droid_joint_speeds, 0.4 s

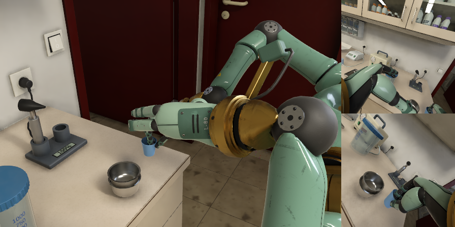R joints 117 15 56 109 -135 -55 104, 468 -3 108, 27 6 -96, 93 23 28, 0, tips 13 32 104, 18 44 105, 4 46 105. L joints 160 95 98 139 104 90 -66, 285 221 359, 55 -69 -46, -78 -63 0, 81, tips 13 10 103, 18 -89 104, 3 -89 105. Torso joints 726. Camera 83 565 591, 44 -74 -50, -86 -51 0

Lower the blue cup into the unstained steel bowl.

[-0.17, -0.60, 0.14, -0.89, 0.40, 0.26, -0.52, 1.00, 0.000, 0.000, 0.000, 0.001, -0.001, 0.000, 0.000, 0.003, 0.002, 0.00, -0.01, 0.00, 0.01, 0.00, 0.00, 0.02, 0.00, 0.000, 0.000, 0.000, 0.000, 0.000, 0.000, 0.000, 0.000, 0.000, 0.002]
